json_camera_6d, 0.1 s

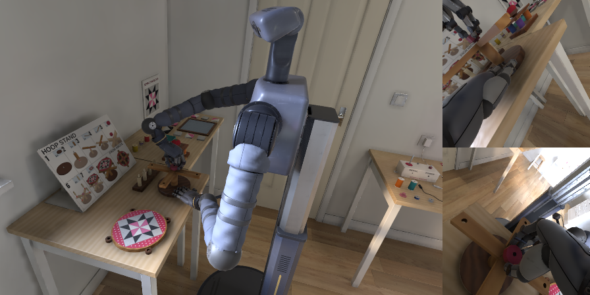R -218 85 1219, -8 88 47, 99 13 -6, 33, tips 15 20 124, 23 68 126, 6 67 126, -10 40 66, -21 39 60. L -144 277 1196, -26 70 66, 52 68 -52, 31, tips 56 -104 74, 27 -145 95, 4 -153 102, -18 -145 97, -40 -124 84. Base. Camera 1650, 8 -88 -48
{"right": {"position": [-0.218, 0.085, 1.219], "rotation": [0.114, -0.464, 0.878, 0.990, 0.129, -0.061], "gripper": 0.033, "thumb": [0.015, 0.020, 0.124], "index": [0.023, 0.068, 0.126], "middle": [0.006, 0.067, 0.126], "ring": [-0.010, 0.040, 0.066], "little": [-0.021, 0.039, 0.060]}, "left": {"position": [-0.144, 0.277, 1.196], "rotation": [0.815, -0.211, 0.541, 0.519, 0.680, -0.517], "gripper": 0.031, "thumb": [0.056, -0.104, 0.074], "index": [0.027, -0.145, 0.095], "middle": [0.004, -0.153, 0.102], "ring": [-0.018, -0.145, 0.097], "little": [-0.040, -0.124, 0.084]}, "base": [0.000, 0.000, 0.000]}

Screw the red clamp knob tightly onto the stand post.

{"right": {"position": [-0.219, 0.085, 1.219], "rotation": [0.166, -0.457, 0.874, 0.983, 0.153, -0.106], "gripper": 0.030, "thumb": [0.015, 0.019, 0.124], "index": [0.023, 0.062, 0.126], "middle": [0.006, 0.066, 0.126], "ring": [-0.010, 0.040, 0.065], "little": [-0.021, 0.039, 0.060]}, "left": {"position": [-0.144, 0.284, 1.197], "rotation": [0.812, -0.215, 0.543, 0.532, 0.656, -0.536], "gripper": 0.016, "thumb": [0.056, -0.104, 0.074], "index": [0.027, -0.145, 0.095], "middle": [0.003, -0.140, 0.114], "ring": [-0.018, -0.145, 0.097], "little": [-0.040, -0.125, 0.084]}, "base": [0.000, 0.000, 0.000]}
